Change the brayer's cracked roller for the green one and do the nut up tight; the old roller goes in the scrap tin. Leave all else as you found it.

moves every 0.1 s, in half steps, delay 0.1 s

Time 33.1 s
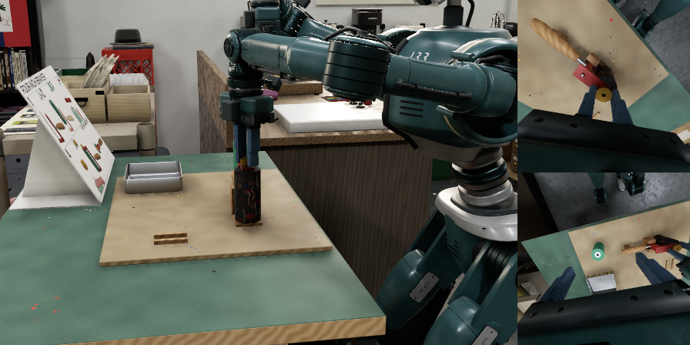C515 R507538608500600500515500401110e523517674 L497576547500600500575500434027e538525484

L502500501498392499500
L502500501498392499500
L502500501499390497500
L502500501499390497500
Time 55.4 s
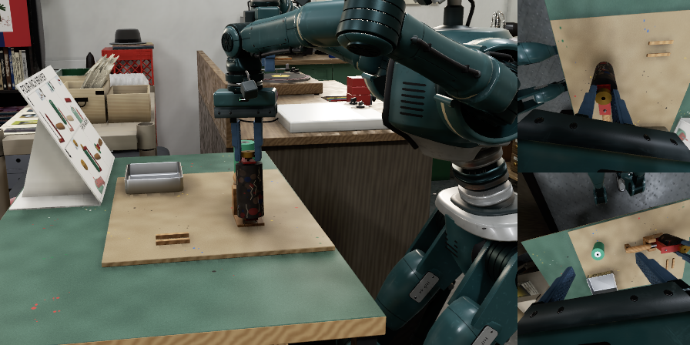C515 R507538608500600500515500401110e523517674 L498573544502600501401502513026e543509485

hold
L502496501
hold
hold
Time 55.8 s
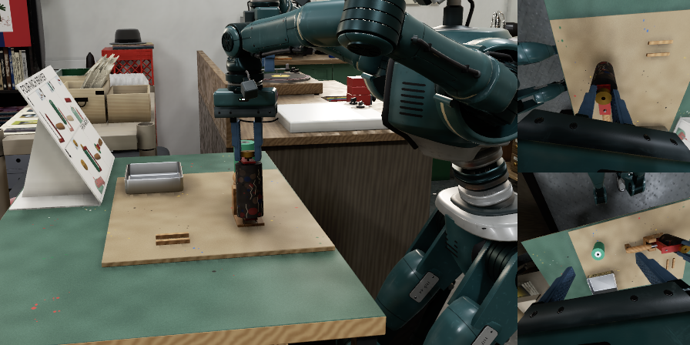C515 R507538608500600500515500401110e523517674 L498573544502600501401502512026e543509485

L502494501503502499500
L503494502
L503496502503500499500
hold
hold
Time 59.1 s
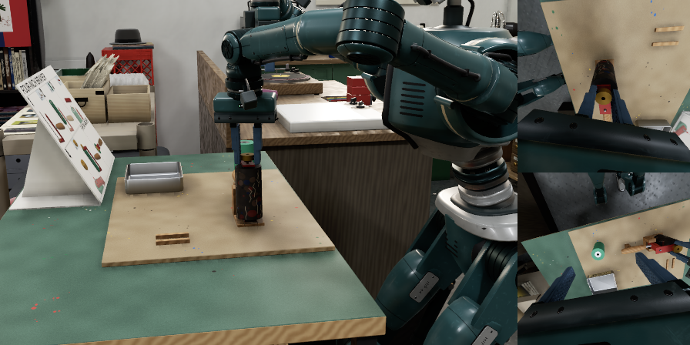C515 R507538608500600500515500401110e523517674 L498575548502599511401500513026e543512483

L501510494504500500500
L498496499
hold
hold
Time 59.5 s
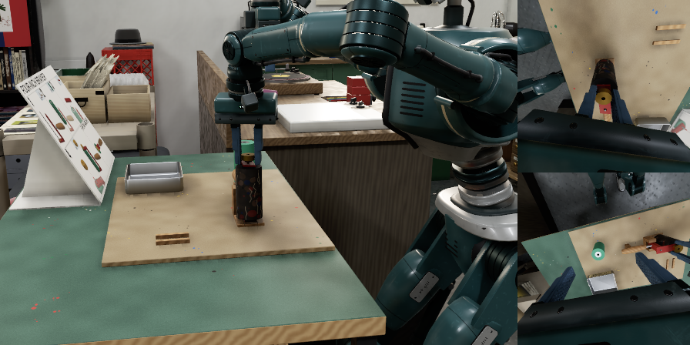C515 R507539608500600500515500401110e523517674 L498575548502599513401500513026e543512482

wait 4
L501496503
hold
L500496504
hold
hold
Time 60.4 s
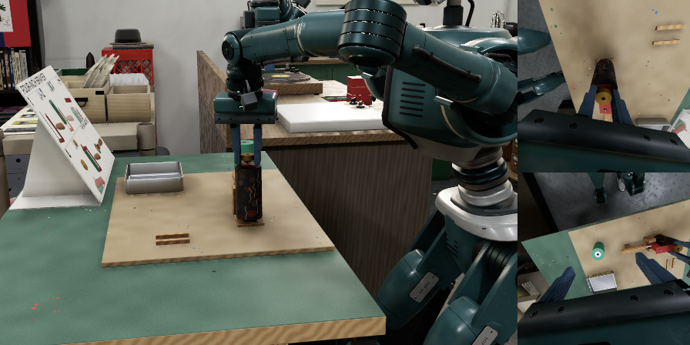C515 R507538608500600500515500401110e523517674 L498575548502599513401500513026e543512482

hold
L499498502
L500500500
L500502500502500501500
L501504498
L500506496502500504500
L501508494
L501510491
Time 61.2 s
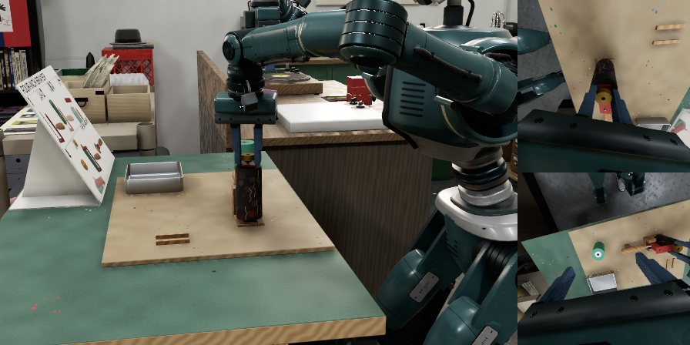C515 R507538608500600500515500401110e523517674 L498575548501599513401499513026e544513481

L499506495
hold
hold
hold
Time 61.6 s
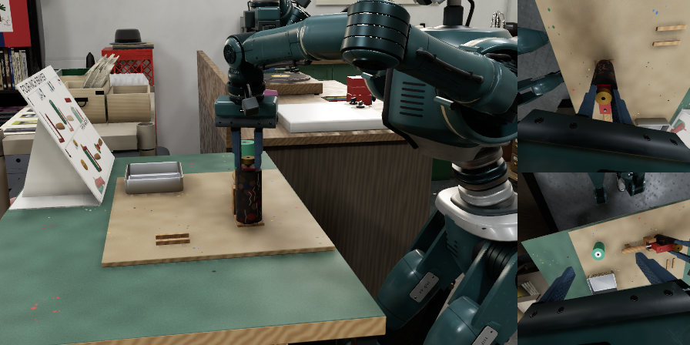C515 R507538608500600500515500401110e523517674 L498577547500599514401498513026e544513480

L500496500500500500500
hold
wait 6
L500500500500500500514
L500500500500500500512
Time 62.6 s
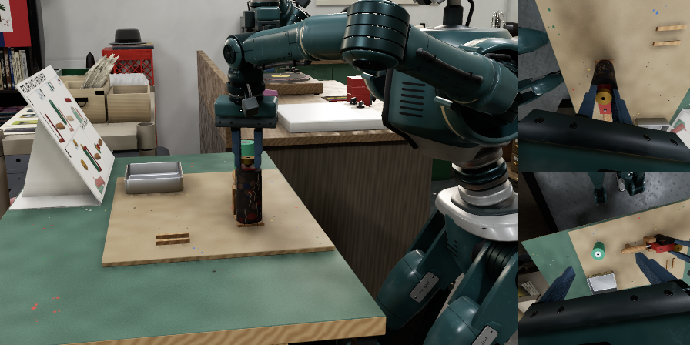C515 R507538608500600500515500401110e523517674 L498577547500599514401498513028e544513481

hold
hold
L501500498496500500500
L502496497480500502500
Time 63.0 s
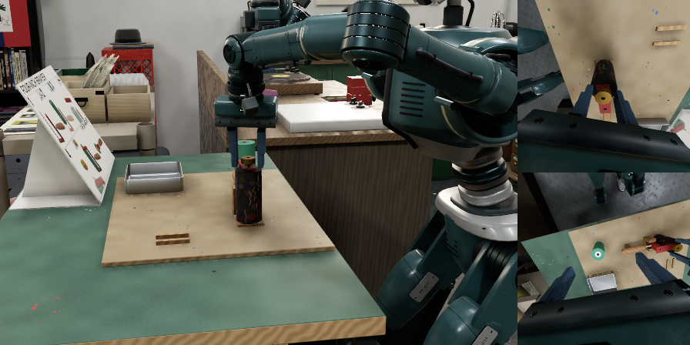C515 R507538608500600500515500401110e523517674 L498576547500599513401499513038e544513481

L502494497470510504500
L500496500477552503500
L500500500491592499500
L499500497498612499500
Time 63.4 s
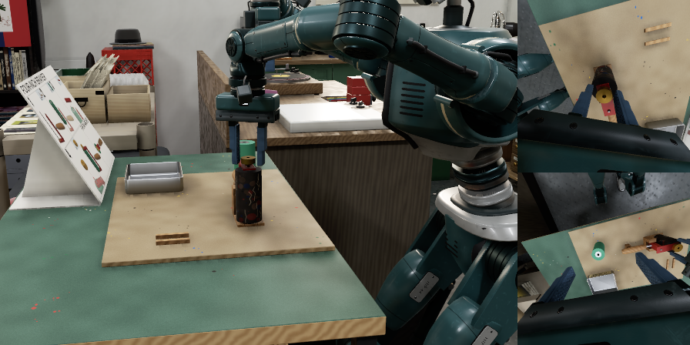C515 R507538608500600500515500401110e523517674 L498576547500600499411500546038e541511486

L501500498500614500500
L502500501500614500500
L500500500501614498500e498512496
L498500499501616498500
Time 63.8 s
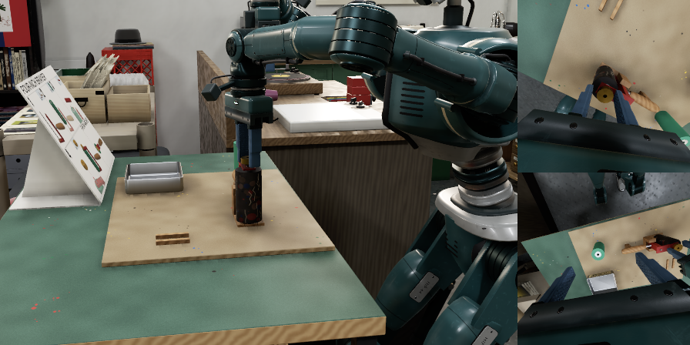C515 R507538608500600500515500401110e523517674 L498576546500600499474501597038e540515485

L500500500500604500500
L500500500500564500500
L500500500500524500500
hold
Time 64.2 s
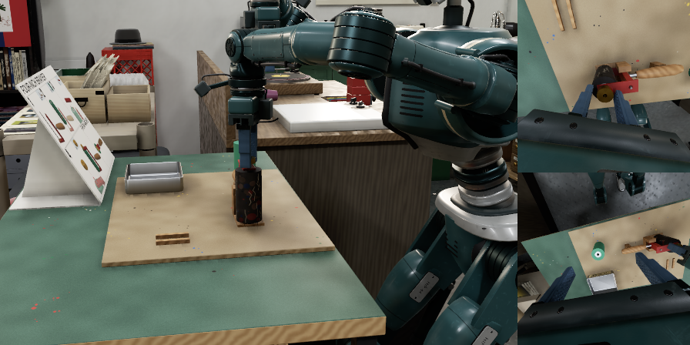C515 R507538608500600500515500401110e523517674 L498576546500600499524501597038e540517484

hold
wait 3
L498500499
hold
hold
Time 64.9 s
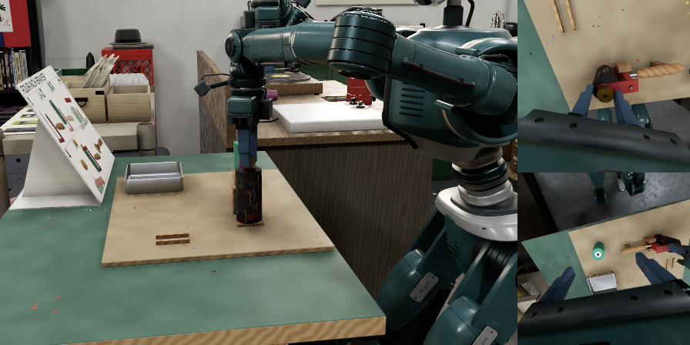C515 R507538608500600500515500401110e523517674 L498576546500600499523501597038e540517484

L500500500500500500476
hold
hold
hold
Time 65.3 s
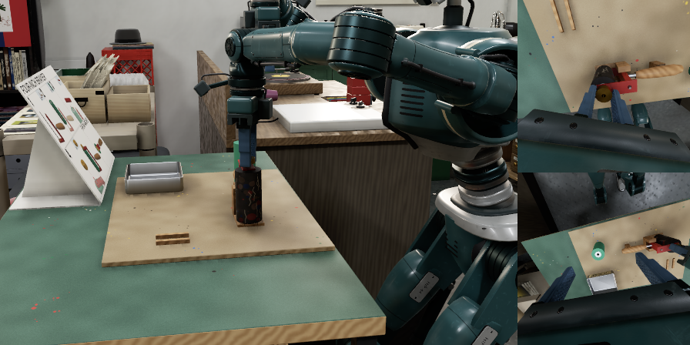C515 R507538608500600500515500401110e523517674 L498576547500600499524501597027e540517485

hold
L501502498500470500500
L501502498500426500500
L500502500500398500500
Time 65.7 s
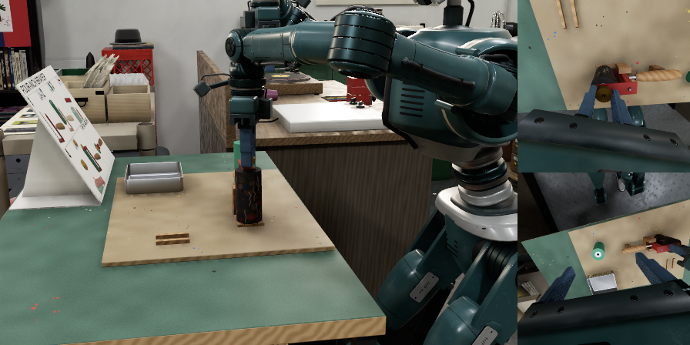C515 R507538608500600500515500401110e523517674 L498576547499600499500501600026e540516485

L498502499500388500500
L499500497500386500500e506478506
L499500497499386502500
L499500497499386502500
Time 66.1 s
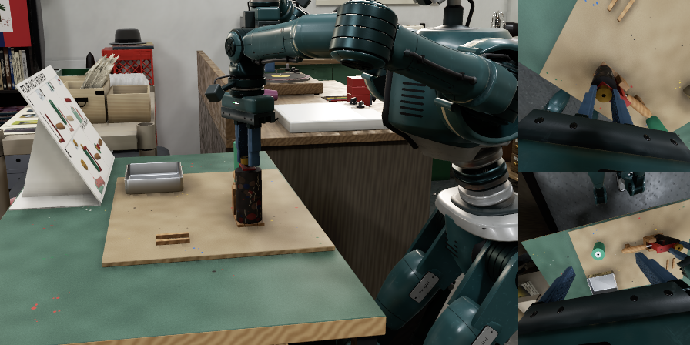C515 R507538608500600500515500401110e523517674 L498575547499600499427500568026e541512486

L499500497500388500500
L499500497500388500500
L499500497498386499500
L499498497500414500500
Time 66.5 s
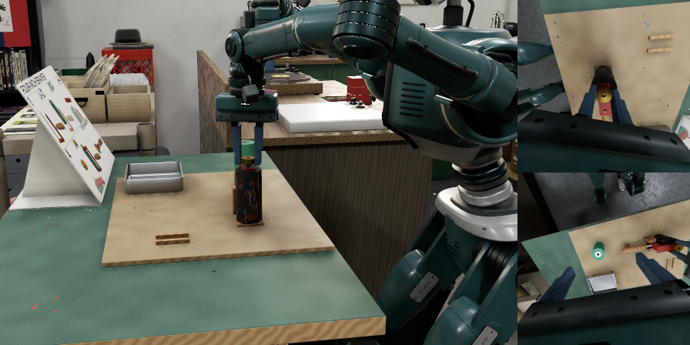C515 R507538608500600500515500401110e523517674 L498576547500600499400500494026e542509487

L499492497499458502500
L499490497
hold
hold
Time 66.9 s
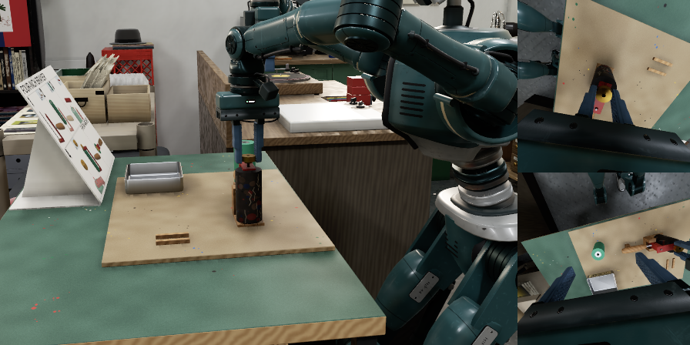C515 R507538608500600500515500401110e523517674 L498574547499600499403499475026e542507488

L499496497
L499486497
L504476493
L520472472500502500500
L541476452501506498500
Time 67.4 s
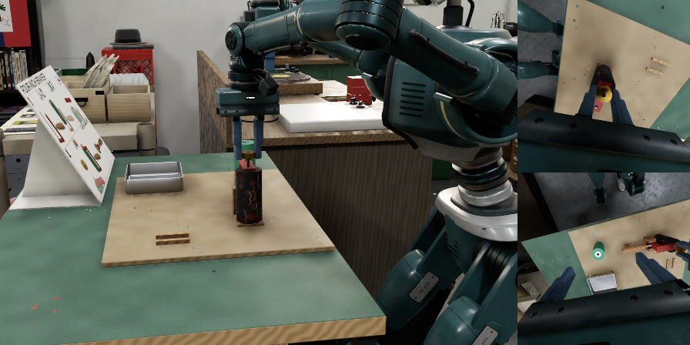C515 R507538608500600500515500401110e523517674 L498571546499600499403499475026e545506485

L556490435501506498500e553492436
L560510428500506500500
L551542439498506499500
L538570453499506497500
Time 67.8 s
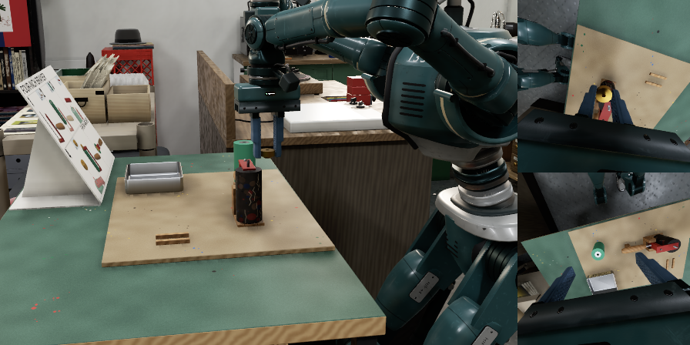C515 R507538608500600500515500401110e523517674 L510571532499600499402499480026e556507472

L525590468499506497500
L515596481500506500500
L508594491500506500500
L505584496500506500500
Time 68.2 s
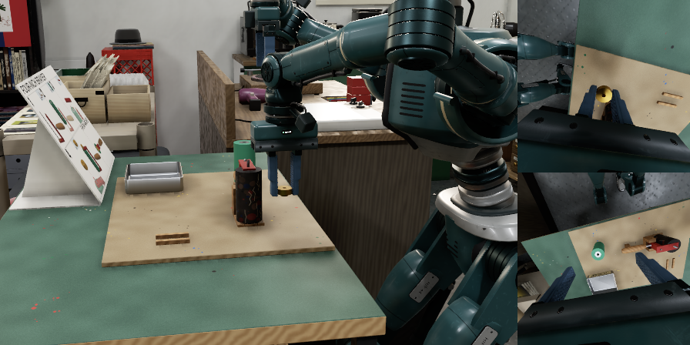C515 R507538608500600500515500401110e523517674 L514590526500600499401500484026e555515467

L502564497e485524503
L501542498e491510504
L500524500
L500516500
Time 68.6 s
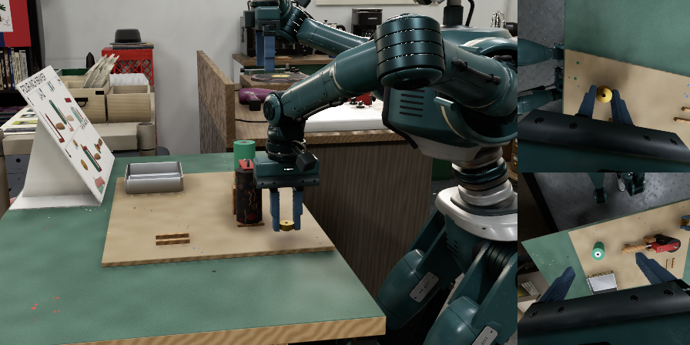C515 R507538608500600500515500401110e523517674 L515602525500600499401500486026e553519468

hold
hold
hold
L500500500500500500515
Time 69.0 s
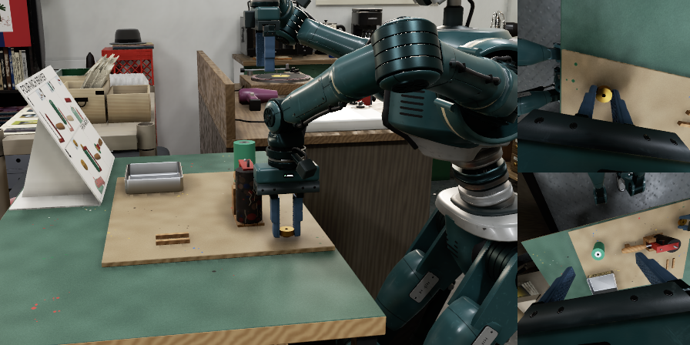C515 R507538608500600500515500401110e523517674 L514604525500600499401500486026e552519468

L500500500500500500509
hold
hold
L500496500
L500486500
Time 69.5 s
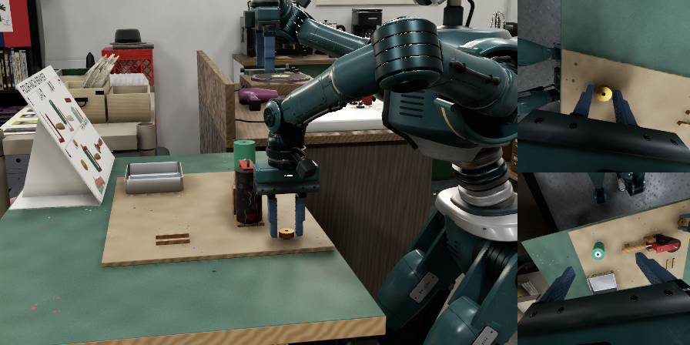C515 R507538608500600500515500401110e523517674 L514604526500600499401500486035e552519468

L500476500
L499468502
L499448502
L498416503
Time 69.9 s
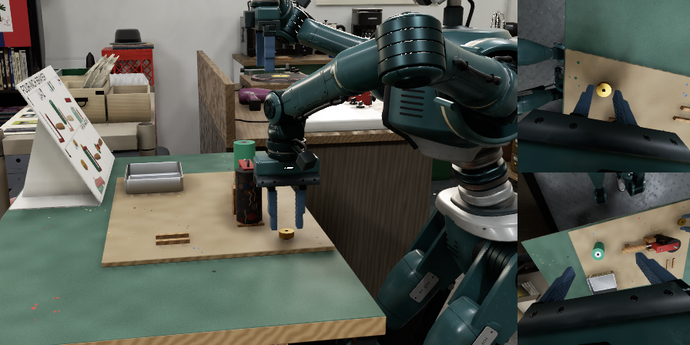C515 R507538608500600500515500401110e523517674 L514598526500600499401500486035e554516467

L494394510
L488388516
L477402533
L459428555e469460554
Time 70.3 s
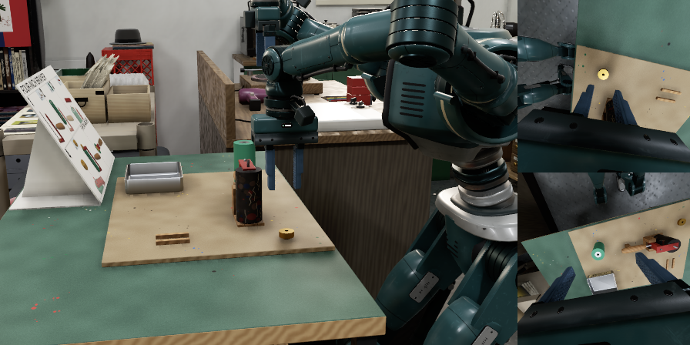C515 R507538608500600500515500401110e523517674 L513576528499600499401499486035e556508470

L446458578500500500500
L437484590
L443514580
L457540559
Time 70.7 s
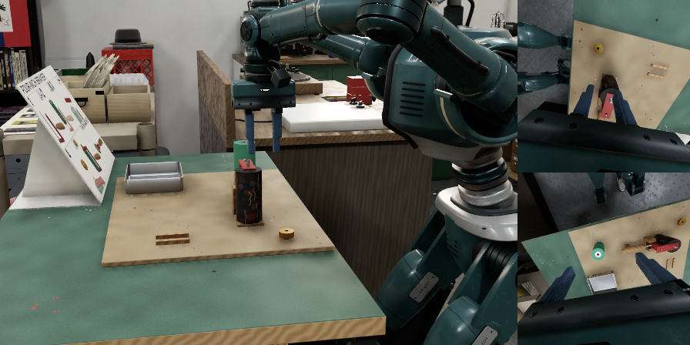C515 R507538608500600500515500401110e523517674 L502569545500600499401500486035e544505487

L477548533
L490540513
L497524501
hold
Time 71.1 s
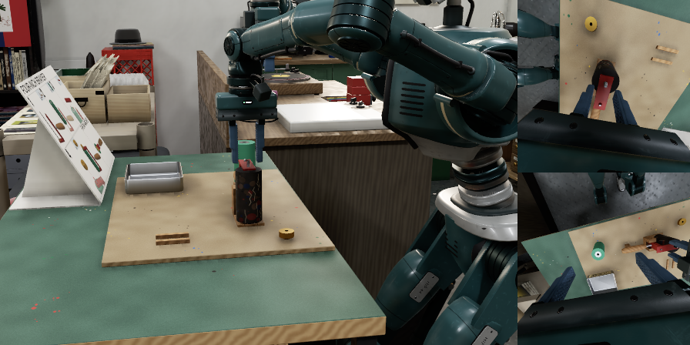C515 R507538608500600500515500401110e523517674 L497577551500600499401500486035e540508491

hold
L500500500
hold
R500500500500500500465 L500500500500500500476
hold
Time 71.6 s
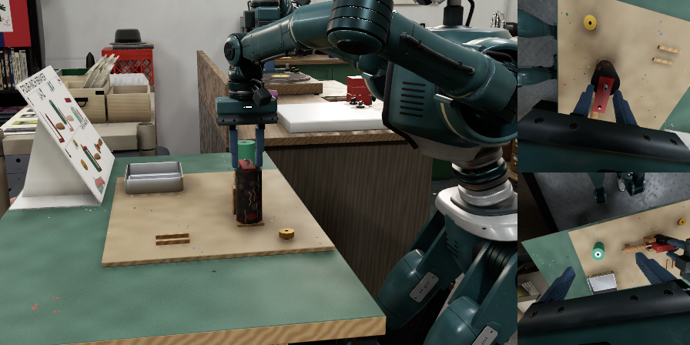C515 R507538608500600500515500401110e523517674 L497578551500600499401500486034e540509491

hold
hold
hold
hold
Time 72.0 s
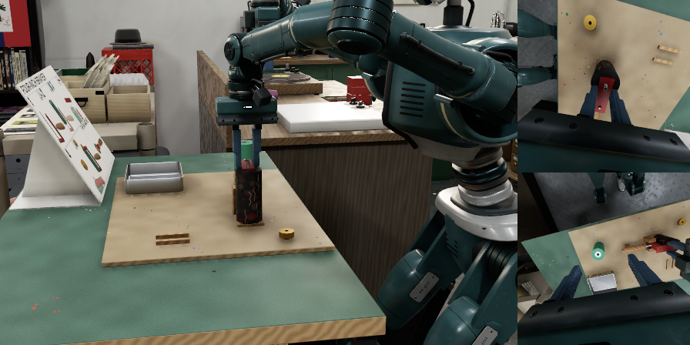C515 R507538608500600500515500401075e523517674 L497578551500600499401500486023e540509491

L500496500
L500490500
R498506487500508500500e500492496 L500480500
R494514467500524500500e500476484 L500470500
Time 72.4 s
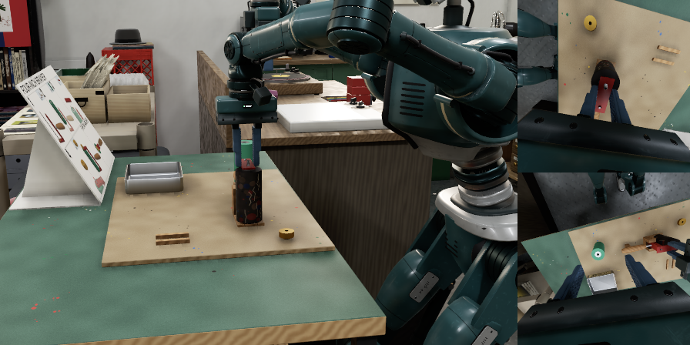C515 R507539608500600500514500401075e523516673 L497576551500600499401500486023e540508491

R492522449500534500500e502460473 L506468481
R492524442500538500500e503454467 L519470446
R492524442500540500500e500462463 L531476418
R492524442499540502500e492476458 L536488405
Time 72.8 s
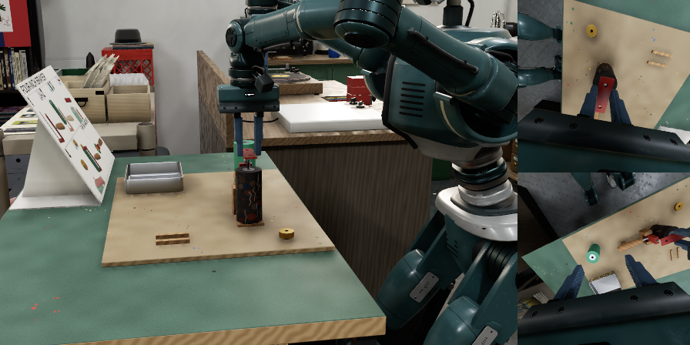C515 R505543598500600500489500401075e523508666 L500570543499600499401499486023e547506482

R491524444499540502500e486488455 L536496401
R491526444500540500500 L536500401
R491526444500538500500 L538500402
R491524444498538499500 L539500400
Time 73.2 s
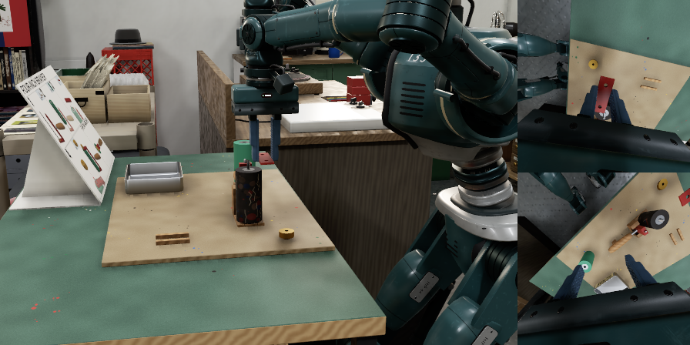C515 R503548586500600501461501408075e520506656 L507569523499600499401499486023e561508466

R492524445497540501500 L536500401
R492524445499540502500 L534500404e574524448
R492524442500540500500 L531502414e568522458
R492526442500538500500 L525504432
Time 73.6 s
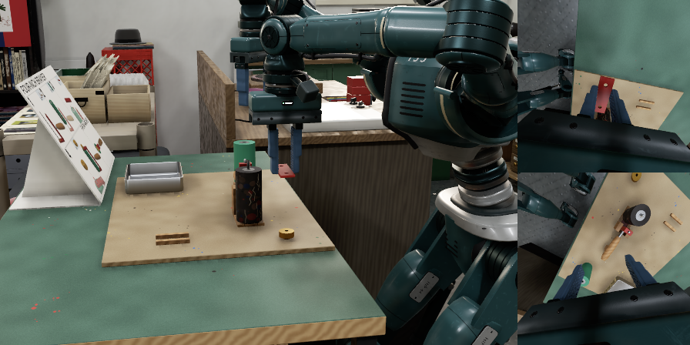C515 R502554574500600500436500423075e518506645 L515569502499600499401499486023e576514455

R491526444500538500500 L516504456
R490526446499540502500 L506502481
R491528444499540502500
R491528444499538502500
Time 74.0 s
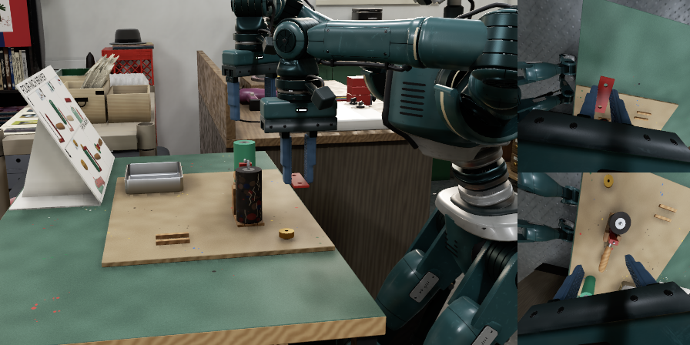C515 R500559562500600500417500445075e516507634 L518570494500600499401500486023e580517452

R491530447500538500500
R492532449500540500500
R492536454500538500500
R494538462499536502500
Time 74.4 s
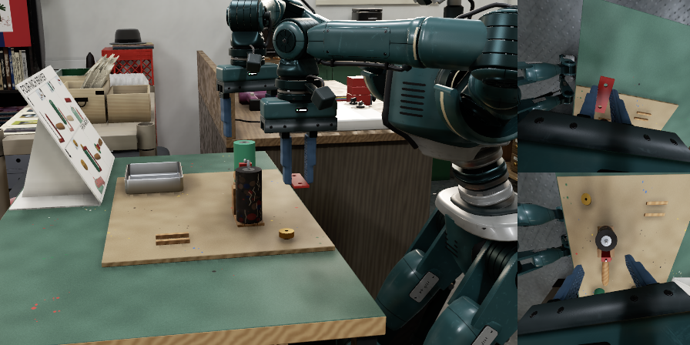C515 R498566551500600501404500471075e516510622 L518570494500600498401500486023e580516452

R496532475497526501500
hold
R499502497500502500500
hold
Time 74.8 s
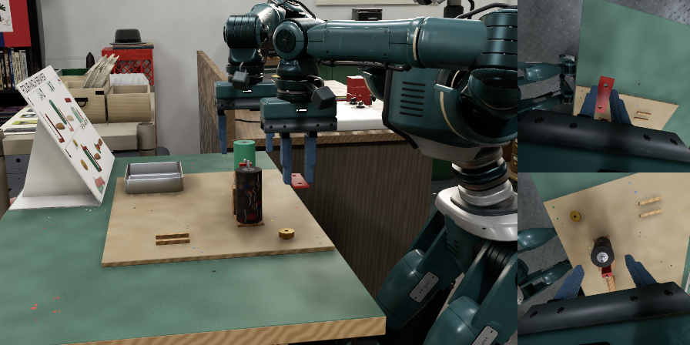C515 R497571546500600500401500485075e516512619 L518570494500600499401500486023e580516452

R500500500500500500500
R502512501500500500491
R503534502
R504554500
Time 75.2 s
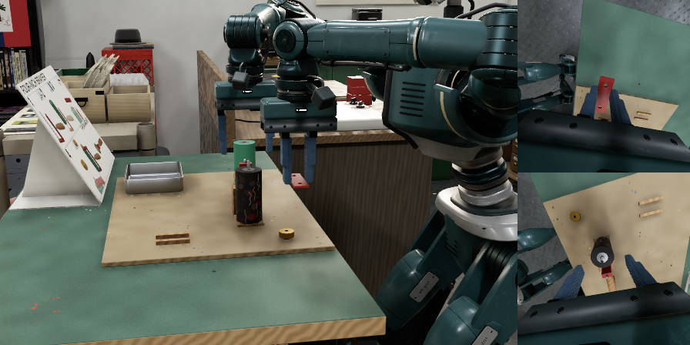C515 R498573546500600500401500485070e516513619 L518570494500600499401500486023e580516452

R502564501
R502556501
R502540501
R502524501
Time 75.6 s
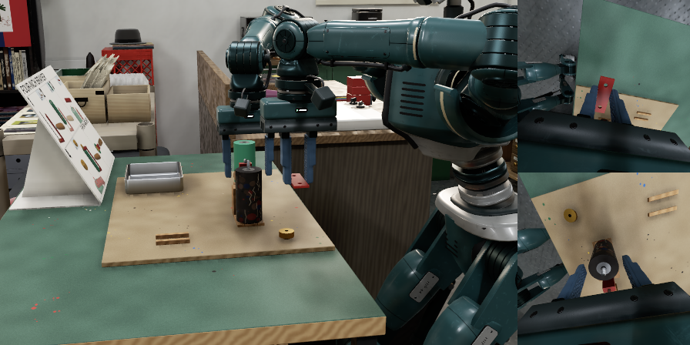C515 R498584547500600500401500485066e514518619 L518570494500600499401500486023e580516452

R500510500
hold
hold
R500500500500500500472
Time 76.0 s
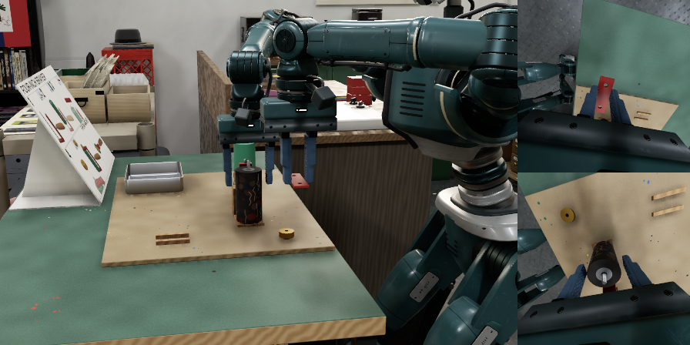C515 R498587547500600500401500485066e514519619 L518570494500600499401500486023e580516452

hold
hold
hold
hold
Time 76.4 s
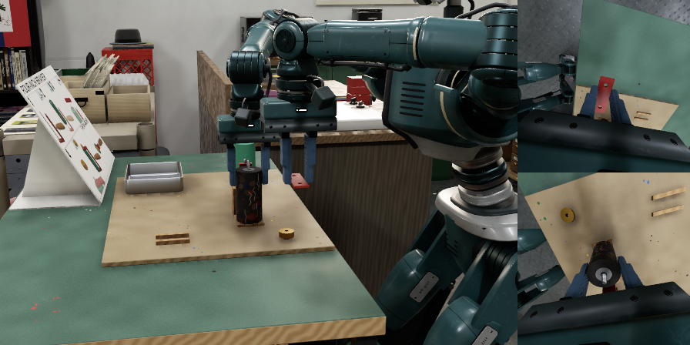C515 R498587547500600500401500485050e514519619 L518570494500600499401500486023e580516452

hold
R500492500
R500476500
R498452499
R498432499
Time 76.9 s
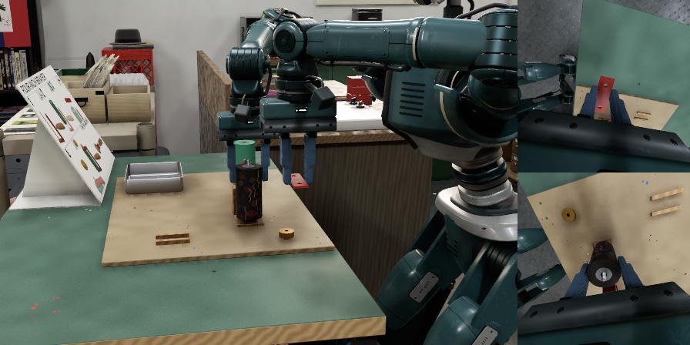C515 R498582547500600500401500485050e514517619 L518570494500600499401500486023e580516452

R500416500
R500404500
R503402499
R503404499
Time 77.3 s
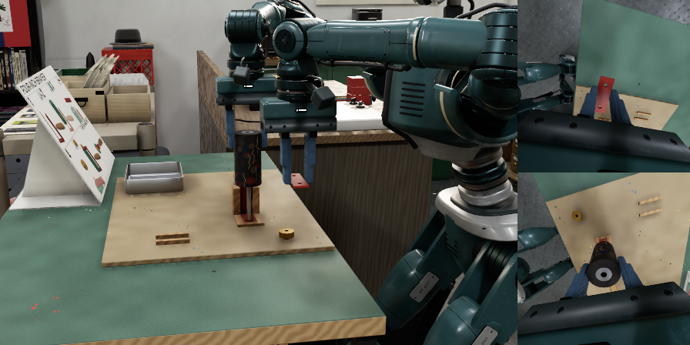C515 R498564547500600500401500485050e517509619 L518570494500600499401500486023e580516452

R489416515
R470436540
R450466568
R442496582
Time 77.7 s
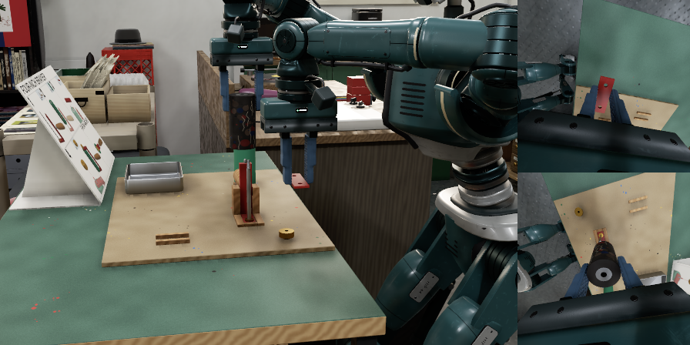C515 R492550554500600500401500485050e518505624 L518570494500600499401500486023e580516452

R439516587
R437522586e491514564
R437522586e496512560
R437520586
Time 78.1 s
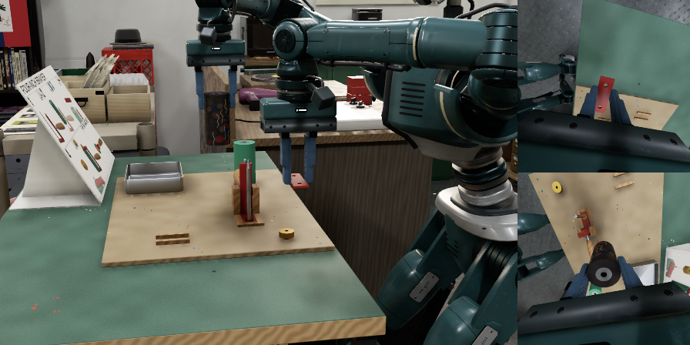C515 R479555572500600500401500485050e516508637 L518570494500600499401500486023e580517452

R439520587
R437520586
R437518586
R437518586
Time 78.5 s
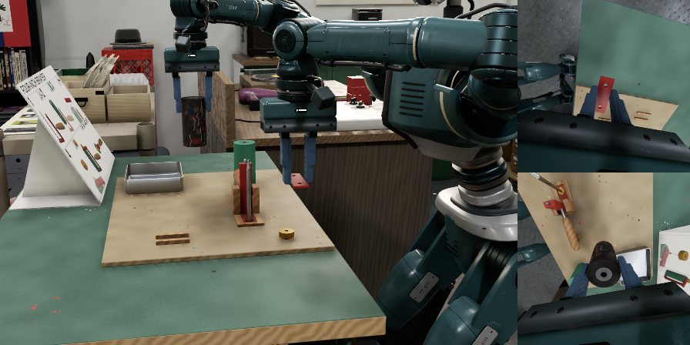C515 R466559590500600500401500485050e515512647 L518570494500600499401500486023e580517452

R440522585
R441528584
R443536580
R447544573
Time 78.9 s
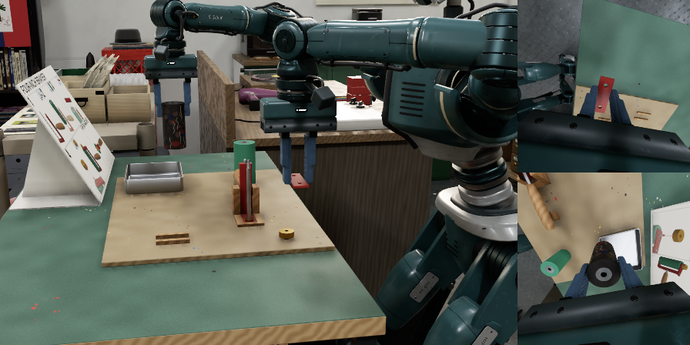C515 R453566608500600500401500485050e514518651 L518570494500600499401500486023e580517452

R460548553
R477548533
R489534515
R497514505
